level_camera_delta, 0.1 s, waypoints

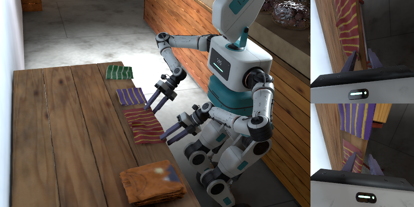R 29 1069 1625, -60 69 -42, 67 71 22, 47. L 113 1069 1375, -72 69 -2, 67 71 22, 46. Base. Camera 1864, 3 53 85, 100 -6 0

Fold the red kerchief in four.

R506501502501500499499 L506502502500500499499 B499500500
